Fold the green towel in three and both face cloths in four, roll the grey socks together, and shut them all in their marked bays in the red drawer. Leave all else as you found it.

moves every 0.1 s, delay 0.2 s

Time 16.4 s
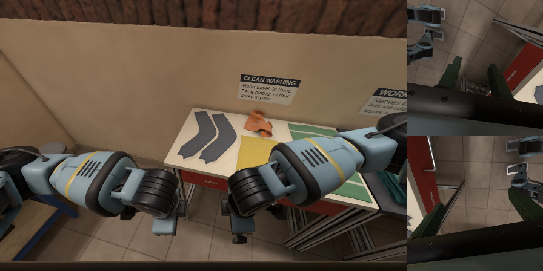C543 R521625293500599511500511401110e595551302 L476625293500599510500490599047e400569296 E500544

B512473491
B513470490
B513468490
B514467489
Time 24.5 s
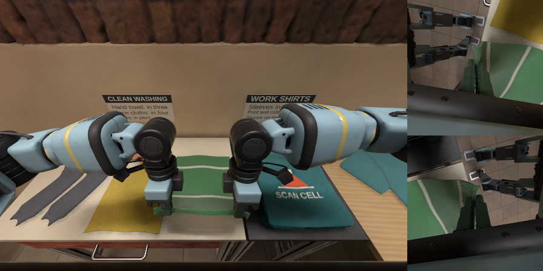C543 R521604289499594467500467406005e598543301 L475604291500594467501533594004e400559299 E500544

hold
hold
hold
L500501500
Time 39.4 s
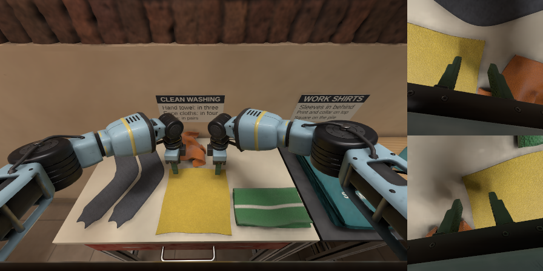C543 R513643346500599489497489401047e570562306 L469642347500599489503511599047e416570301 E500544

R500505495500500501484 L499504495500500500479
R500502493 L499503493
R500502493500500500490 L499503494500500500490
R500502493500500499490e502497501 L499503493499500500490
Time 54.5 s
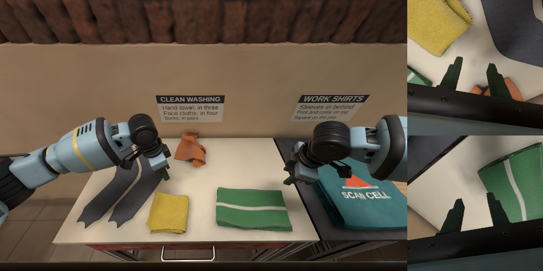C543 R570618324496599516469514406040e632541271 L462625333509600500456504590043e392572290 E500544

R495496509498490510500 L505508531506539501500
R495496509498490511500 L505509531506539501500
R495496508498491510500 L504509532505539501505
R494497508497491510500 L505509532505538501500
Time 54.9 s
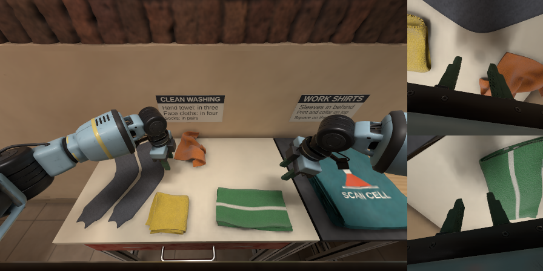C543 R568616328478597511482507402040e633542269 L464628348508600502520496598046e402569297 E500544

R494496509497490510500 L505509532505538501503
R495496509498490511500 L505509532506539501500
R496496508498491510500 L505508530505536501500
R497498504499494506500 L503505518503523501500
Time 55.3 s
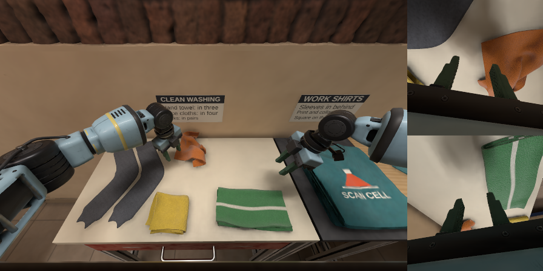C543 R566615332462593503496501400040e632544271 L466632362508600504570491571054e413568301 E500544

R498499502500498502500
hold
L500500500
hold
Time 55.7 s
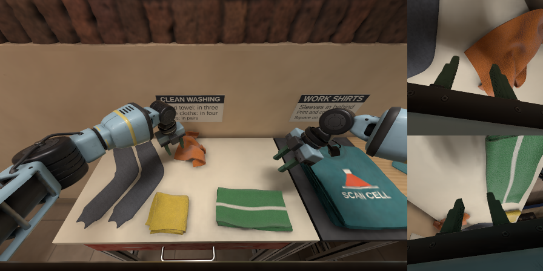C543 R565614333457590500501500400040e631545272 L466634367509600505583490555054e417568303 E500544

hold
L502515501501500500500e504503500
L504529502
L504531501
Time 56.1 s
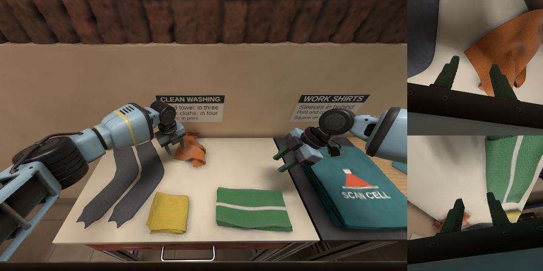C543 R565614333457590500501500400040e631545272 L467636367508599506583490555054e418569303 E500544

L502523501501500500486
L502512502
L505505502500500500490
L507504503500500500487
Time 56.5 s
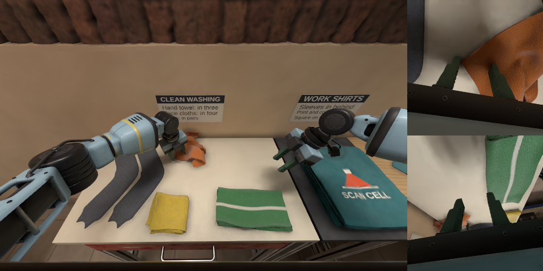C543 R565614333457590500501500400040e631545272 L468646368508599507583489555040e422573302 E500544

L507504504500500500490
L506503505500500500490
L507503505500500499490
L507503505500500499490
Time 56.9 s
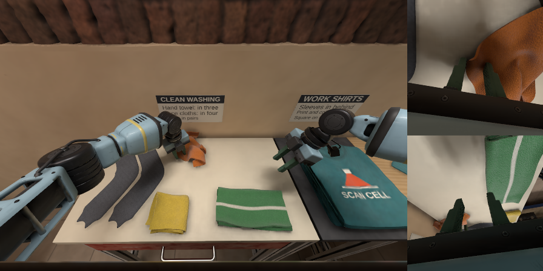C543 R565614333457590500500500400040e631545272 L470646369508600506583491555030e426573303 E500544

L506503504500500500491
L505503503501500500492
L501503500501500500495
hold
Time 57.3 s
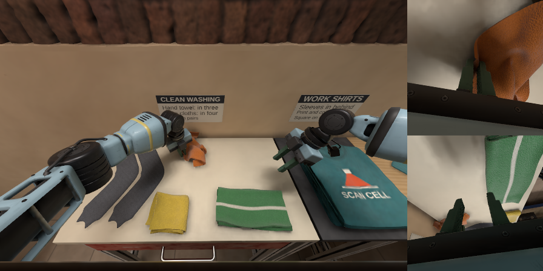C543 R565614333457591500500500400040e631545272 L473646371508599506583490555008e430573303 E500544

hold
hold
hold
R490500505500500506507 L497483495498501502500
R480500510500500512514 L495462490497502504500
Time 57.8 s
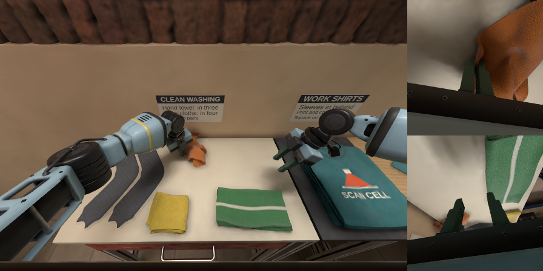C543 R565614333457590500500500400040e631545272 L473646371509599507583488555005e430573303 E500544

R475499513500499514500e492508511 L495449490497503505500
R475499512500499514505e491508511 L495448488497503505500
R474499511500500513500 L496448488497503504500
R473499510500500513500 L497446488497504503500e489470504
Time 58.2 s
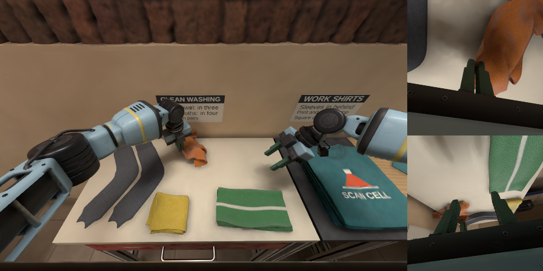C543 R555614338441581499501500400059e628549276 L471628367503600503585496552005e423564305 E500544

R471498509500500512500 L500443487498507502500
R469496508500500511500 L501439487499510502500
R468494507500500511500 L502437487499511501500
R468495507500500510500 L502438487499511501500
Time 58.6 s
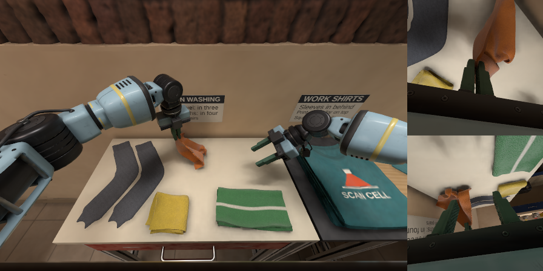C543 R543613342428569499501500400059e624554280 L471603362500600501590499543005e418552306 E500544

R467495506500500510500e487509512 L503438487499511501500
R467495506500500510500 L504438487499511501500e501464499
R468494507500500510500 L504439487500512500500e501453496
R470494506500501509500 L503443488500511500500e502451493
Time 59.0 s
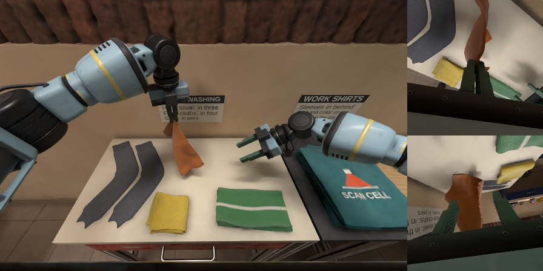C543 R528611344418558499502500400059e618559285 L473576356500600500596500528004e417538306 E500544

R481497503500501506500 L502464492e502470495
L501489497499502500500
hold
hold
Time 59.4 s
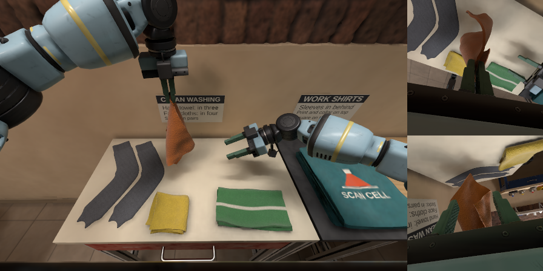C543 R520609346413550499501500400059e614562288 L474561353500600501598500519004e418525304 E500544

hold
hold
hold
hold
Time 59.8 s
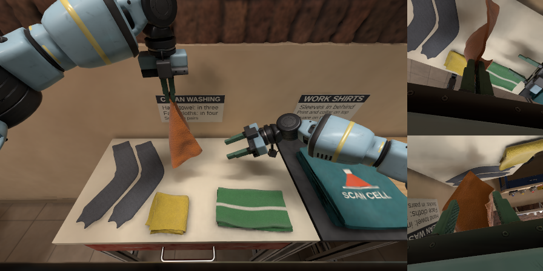C543 R520609346413550499501500400059e614562288 L474560353500600500598500519004e418525304 E500544

hold
hold
hold
hold
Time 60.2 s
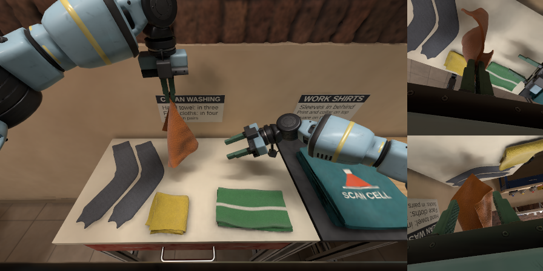C543 R520609346413550499501500400059e614562288 L474560353500600500598500519004e418525304 E500544

hold
hold
hold
hold
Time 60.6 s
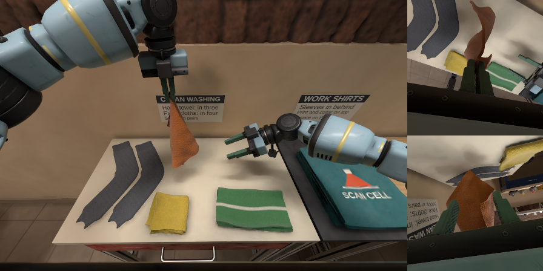C543 R520609346413550499501500400059e614562288 L474560353500600500598500519004e418525304 E500544

hold
hold
L500500500500501500500
hold
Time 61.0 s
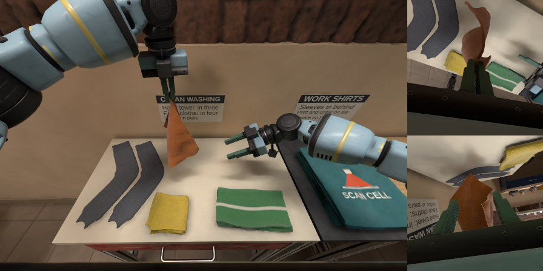C543 R520609346413550499501500400059e614562288 L474560353500600500598500519004e418525304 E500544

hold
hold
hold
hold
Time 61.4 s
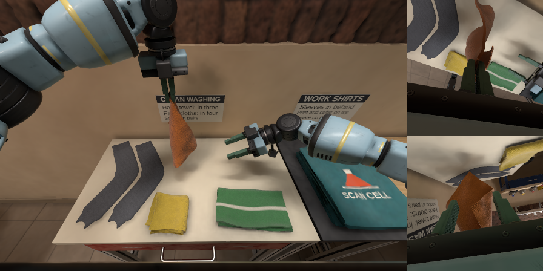C543 R520609346413550499501500400059e614562288 L474560353500600500598500518004e418525304 E500544

hold
hold
hold
hold
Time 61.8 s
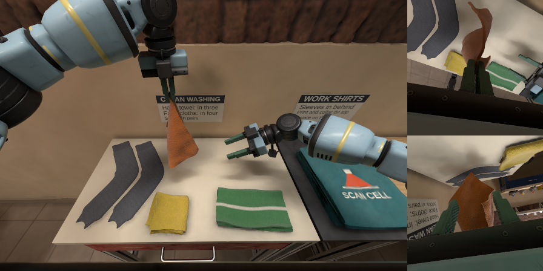C543 R520609346413550499501500400059e614562288 L474560353500600500598500518004e418525304 E500544

hold
hold
hold
hold
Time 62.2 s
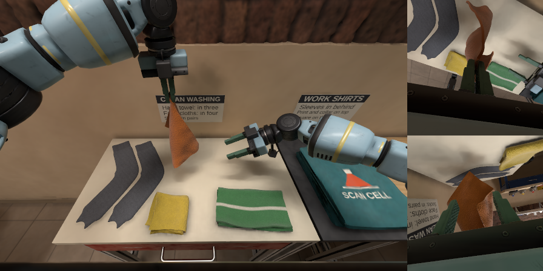C543 R520609346413550499501500400059e614562288 L474560353500600500598500518004e418525304 E500544

hold
hold
hold
hold
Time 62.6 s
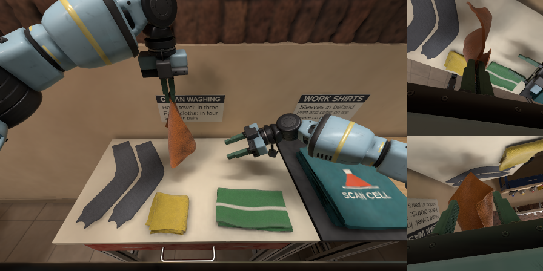C543 R520609346413550499501500400059e614562288 L474560353500600500598500518004e418525304 E500544

hold
hold
hold
hold
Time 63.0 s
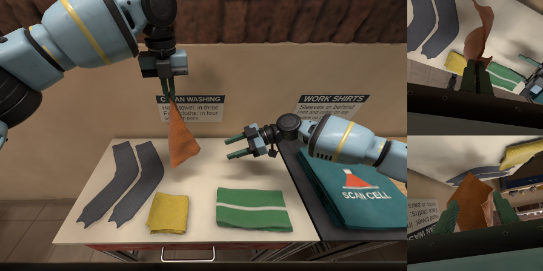C543 R520609346413550499501500400059e614562288 L474560353500600500598500518004e418525304 E500544

hold
hold
hold
hold
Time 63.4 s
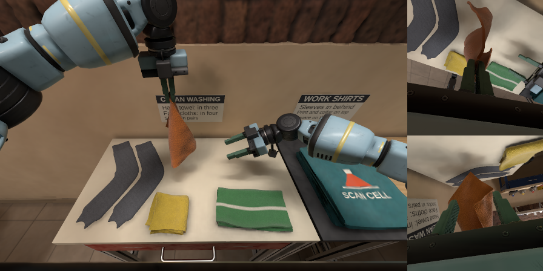C543 R520609346413550499501500400059e614562288 L474560353500600500598500518004e418525304 E500544

hold
hold
hold
hold
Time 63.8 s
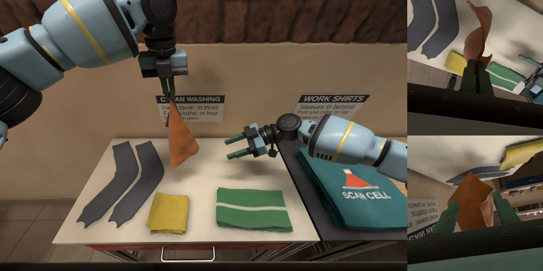C543 R520609346413550499501500400059e614562288 L474560353500600500598500518004e418525304 E500544

hold
hold
hold
hold
